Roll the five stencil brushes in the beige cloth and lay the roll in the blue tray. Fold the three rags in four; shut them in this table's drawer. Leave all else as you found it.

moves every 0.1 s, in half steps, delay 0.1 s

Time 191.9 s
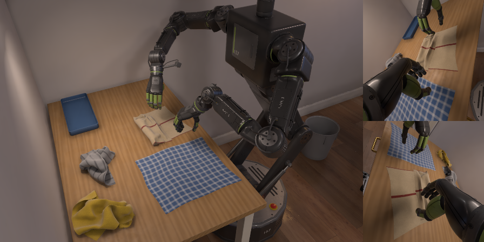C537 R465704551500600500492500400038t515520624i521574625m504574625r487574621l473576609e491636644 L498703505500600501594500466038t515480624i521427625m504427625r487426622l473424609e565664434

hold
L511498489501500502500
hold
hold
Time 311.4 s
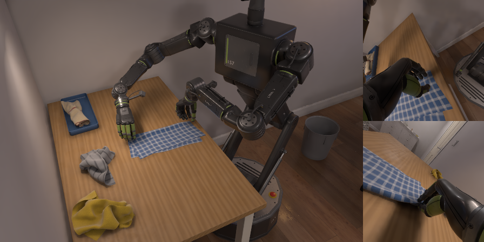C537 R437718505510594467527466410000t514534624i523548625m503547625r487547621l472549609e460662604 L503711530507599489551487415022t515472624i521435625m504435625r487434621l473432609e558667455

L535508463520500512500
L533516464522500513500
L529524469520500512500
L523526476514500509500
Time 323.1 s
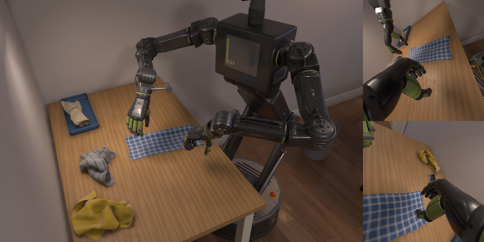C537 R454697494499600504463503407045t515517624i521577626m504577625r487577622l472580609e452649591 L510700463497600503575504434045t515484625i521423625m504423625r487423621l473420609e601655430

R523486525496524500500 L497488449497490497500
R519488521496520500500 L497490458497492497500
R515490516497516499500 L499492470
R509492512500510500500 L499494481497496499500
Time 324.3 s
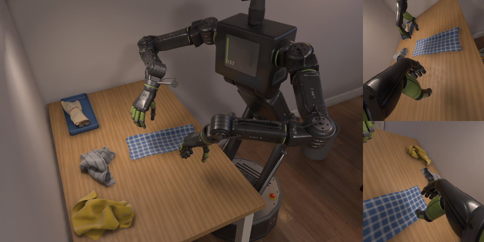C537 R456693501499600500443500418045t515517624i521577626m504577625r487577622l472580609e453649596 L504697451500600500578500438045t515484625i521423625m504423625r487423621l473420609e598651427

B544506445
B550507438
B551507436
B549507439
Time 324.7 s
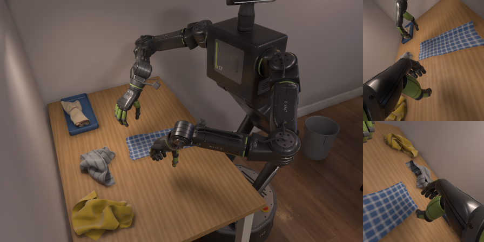C537 R437694505500600501431500428045t515517624i521577626m504577625r487577622l472580609e450650600 L476698448500600500567500425045t515484625i521423625m504423625r487423621l473420609e567651411

B544506446
B534505457
B522503471
B510502487
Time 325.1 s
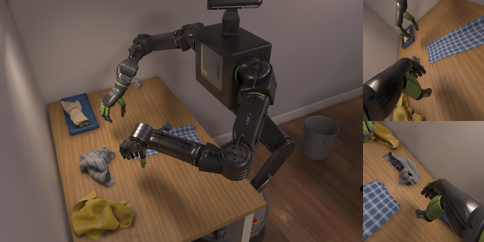C537 R420694512500600501421501439045t515517624i521577626m504577625r487577622l472580609e448649605 L450698450500600500555500416045t515484625i521423625m504423625r487423621l473420609e533651399

hold
hold
hold
hold
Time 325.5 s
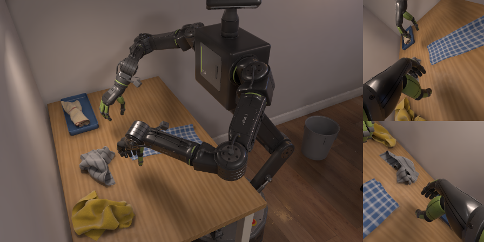C537 R421693514500600500420500440045t515517624i521577626m504577625r487577622l472580609e448649605 L450697451500600500554500416045t515484625i521423625m504423625r487423621l473420609e529651397

hold
hold
hold
hold
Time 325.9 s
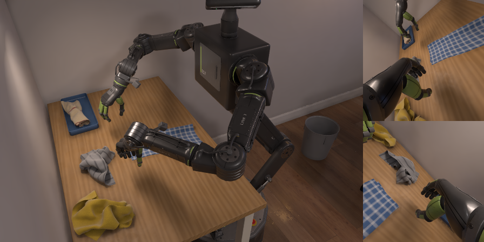C537 R420694513500600500420500440045t515517624i521577626m504577625r487577622l472580609e448649605 L449698450500600500554500416045t515484625i521423625m504423625r487423621l473420609e528651398

hold
L482508503500504500500t500499500m500501500r500501500l500501500
L460520507500508500500i500501500
L444530511500510500500
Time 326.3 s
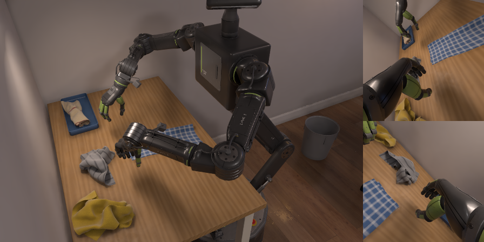C537 R420693513500600500420500440045t515517624i521577626m504577625r487577622l472580609e448649605 L447699451500600500552500415045t515483625i521423625m504423625r487423621l473421609e527651398

L440534511500510500500
L442536510500510500500
L445536508501510502500
L455532507501508502500
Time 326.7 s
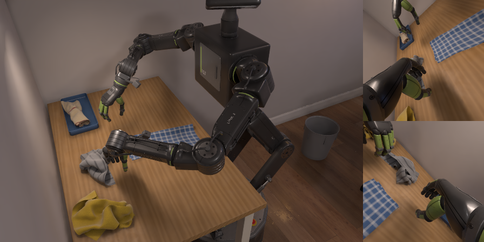C537 R420694514500600500420500440045t515517624i521577626m504577625r487577622l472580609e448649605 L434707453501600500546500411044t515483625i521424625m504424625r487423621l473421609e515655407

L465530505501506502500
L473530502501504502500
L477530502501504502500
L484524502
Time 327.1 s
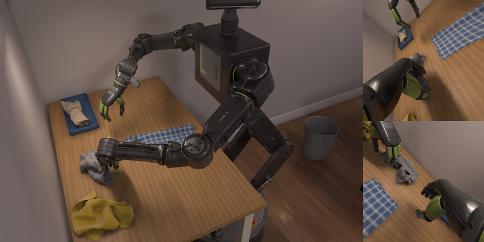C537 R420694514500600500420500440045t515517624i521577626m504577625r487577622l472580609e448649605 L425715453500600501541500409044t515483625i521424625m504424625r487423621l473421609e505658417

L489516500
L496508500
L500500500
hold
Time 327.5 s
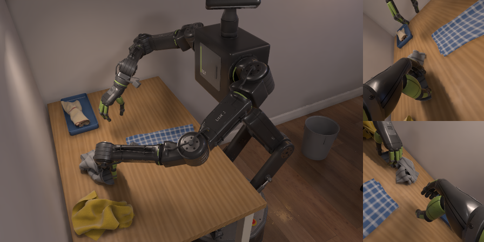C537 R420694514500600500420500440045t515517624i521577626m504577625r487577622l472580609e448649605 L423718454500600500541500409044t515483625i521424625m504424625r487423621l473421609e504659420

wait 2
L499502498
L496504495
L494506496
L493504494500498500500
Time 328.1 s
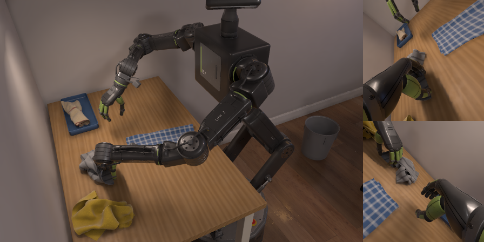C537 R420694514500600500420500440045t515517624i521577626m504577625r487577622l472580609e448649605 L422719453500600500541500409044t515483625i521424625m504424625r487423621l473421609e503659421

L493502492
L492502490500498500500
L493502492501498502500
L493502494
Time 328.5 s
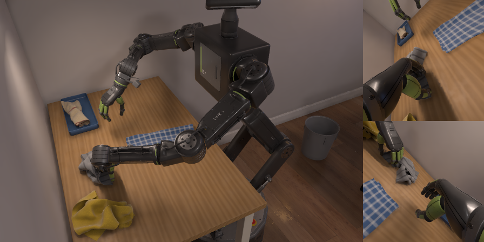C537 R420694514500600500420500440045t515517624i521577626m504577625r487577622l472580609e448649605 L421720452500600500542500409044t515483625i521424625m504424625r487423621l473421609e501659423

L494502496500498500500
L497500497
hold
hold
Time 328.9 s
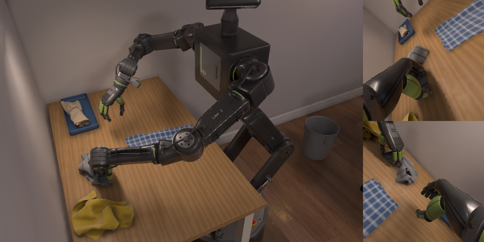C537 R420694514500600500420500440045t515517624i521577626m504577625r487577622l472580609e448649605 L419720451500600500543500410044t515483625i521424625m504424625r487423621l473421609e500658424

hold
L504498499497500508500
L504498499493500516500
L503496497492500518500
L499496496494500517500e518500480
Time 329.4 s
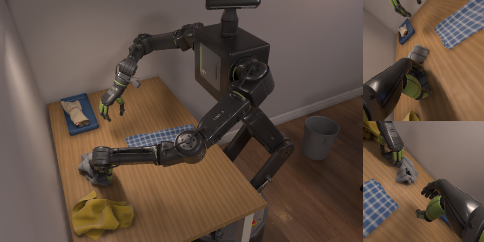C537 R420694514500600500420500440045t515517624i521577626m504577625r487577622l472580609e448649605 L419720450495600498543501410044t515483625i521424625m504424625r487423621l473421609e502660422

L497498497494500513500
L496496495495502510500
L496498495
L499498496
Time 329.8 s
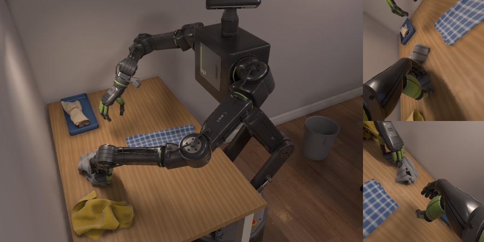C537 R420694514500600500420500440045t515517624i521577626m504577625r487577622l472580609e448649605 L417720449484599494542501409044t515483625i521424625m504424625r487423621l473421609e505660418

hold
hold
L500500500
L497506499
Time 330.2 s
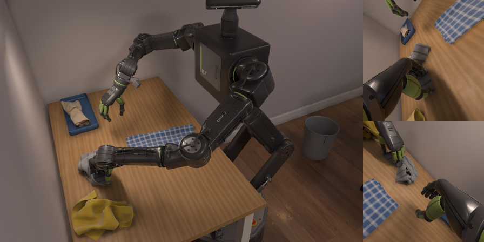C537 R420694514500600500420500440045t515517624i521577626m504577625r487577622l472580609e448649605 L417720449484598494542501409044t515483625i521424625m504424625r487423621l473421609e505660419

L498512501
L501512502
L504514499
L504512499
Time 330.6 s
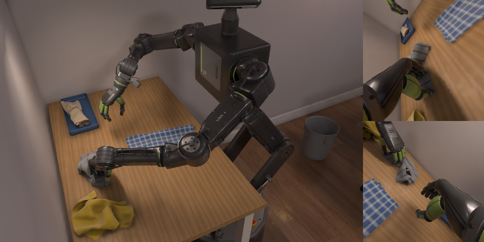C537 R420693514500600500420500440045t515517624i521577626m504577625r487577622l472580609e448649605 L416721449484598493542501409044t515484625i521424625m504424625r487423621l473421609e504660420

L504510499
hold
Li500499501
L504508499t499498500
Lt499497499
